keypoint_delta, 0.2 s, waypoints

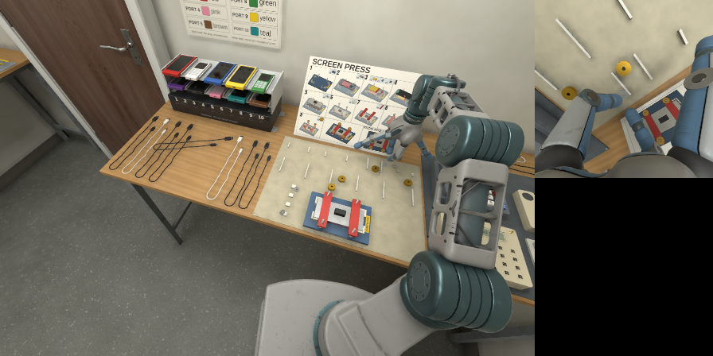R 448 632 582, 0 100 0, 21 0 98, 14, tips 0 -17 158, 124 0 138, 0 16 157, -124 0 138. Base. Camera 690, 0 80 60, 100 0 0

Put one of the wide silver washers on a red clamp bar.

R499516499503501498502500507t500500500i500500500m500501500r500500500 B500500500
